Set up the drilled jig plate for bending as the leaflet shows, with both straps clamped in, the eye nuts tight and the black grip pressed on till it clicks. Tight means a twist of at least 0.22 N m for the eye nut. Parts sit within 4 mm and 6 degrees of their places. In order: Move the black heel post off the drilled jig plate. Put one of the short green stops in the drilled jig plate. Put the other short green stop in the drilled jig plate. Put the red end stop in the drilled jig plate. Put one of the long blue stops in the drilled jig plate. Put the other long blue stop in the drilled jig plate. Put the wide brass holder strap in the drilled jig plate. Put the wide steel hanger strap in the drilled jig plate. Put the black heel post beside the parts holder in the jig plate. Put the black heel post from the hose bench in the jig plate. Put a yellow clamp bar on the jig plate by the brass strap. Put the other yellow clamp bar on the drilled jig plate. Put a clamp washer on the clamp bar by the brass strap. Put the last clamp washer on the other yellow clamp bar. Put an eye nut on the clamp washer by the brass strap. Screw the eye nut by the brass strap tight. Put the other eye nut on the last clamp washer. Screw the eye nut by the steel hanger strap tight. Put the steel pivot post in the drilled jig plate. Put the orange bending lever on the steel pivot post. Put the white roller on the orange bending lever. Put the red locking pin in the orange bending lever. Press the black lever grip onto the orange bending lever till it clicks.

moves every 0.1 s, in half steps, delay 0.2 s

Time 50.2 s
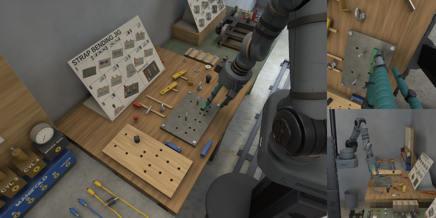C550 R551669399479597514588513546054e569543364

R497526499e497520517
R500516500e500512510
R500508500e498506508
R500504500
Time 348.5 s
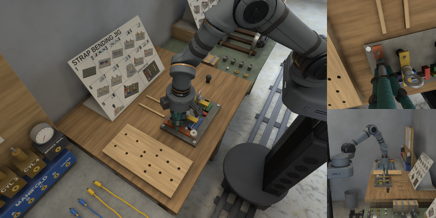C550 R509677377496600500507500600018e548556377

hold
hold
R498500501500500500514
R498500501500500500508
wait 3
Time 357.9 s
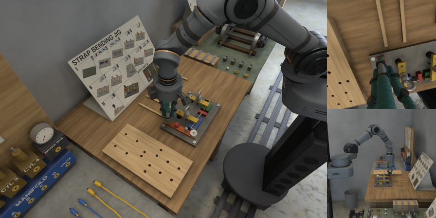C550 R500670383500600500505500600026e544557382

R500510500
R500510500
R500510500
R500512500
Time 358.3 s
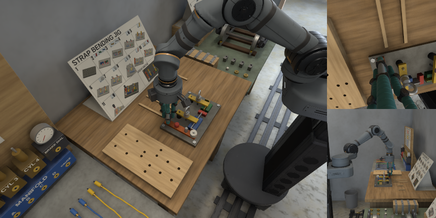C550 R500672383500600500505500600026e543558382

R500514500
hold
R498502501
hold
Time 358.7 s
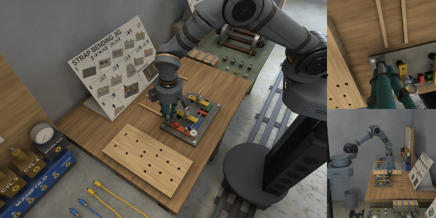C550 R500672383500600500505500600026e543558382

hold
hold
hold
hold
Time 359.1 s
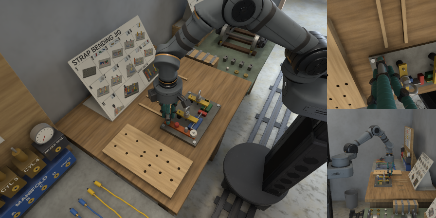C550 R500672383500600500505500600026e543558382

R500498500
R500496500
hold
hold
hold
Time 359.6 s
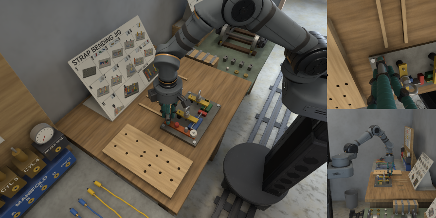C550 R500672383500600501505500600026e543558382

hold
hold
R500500500
R500502500
hold
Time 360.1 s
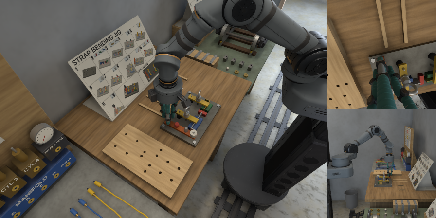C550 R500672383500600501505499600026e543558382

R500502500500500500515
R500502500500500500508
hold
hold
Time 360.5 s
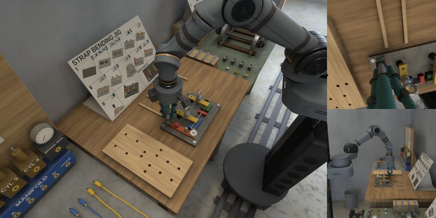C550 R500672383500600500505500600031e543558382

R500496500
R500476500
R501456502
R503444501
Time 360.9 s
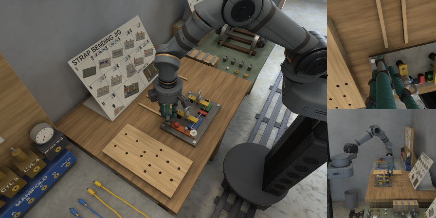C550 R500670383500600500505500600034e544557382

R509440499500500500540
R522438500500500500540
R536440502501500497540
R541446503501500497540
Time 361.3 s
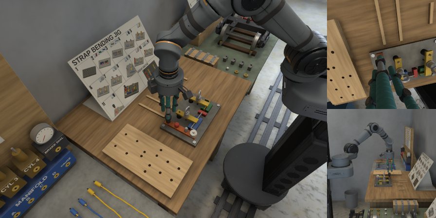C550 R502657383499600500505500600034e550548382

R538454503499500498540
R530466501499500498540
R520476501502500499540
R513486501502500499539
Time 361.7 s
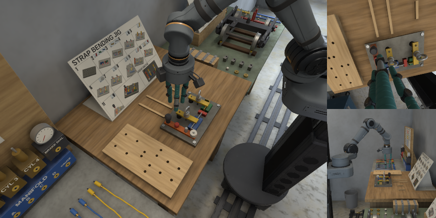C550 R510647384499600500505500600051e560540383

R507492500
R506496501
hold
hold
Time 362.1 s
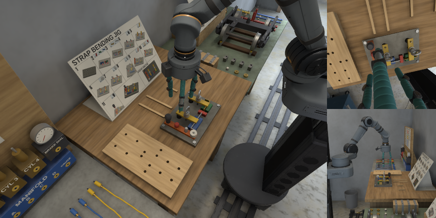C550 R513644384499600500505500600087e562538382

R500498500
hold
R500500500
hold
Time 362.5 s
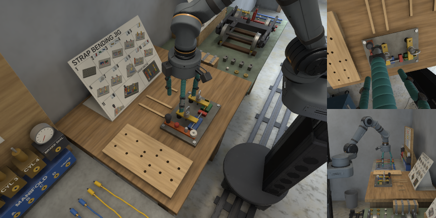C550 R513644384500600500505500600090e562538382

hold
hold
hold
hold
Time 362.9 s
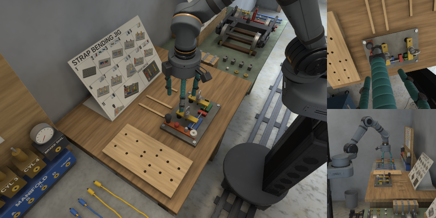C550 R513644384500600500505500600090e562538382

hold
hold
hold
hold
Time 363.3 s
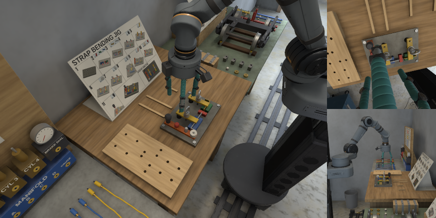C550 R513644384500600500505500600090e562538382

done
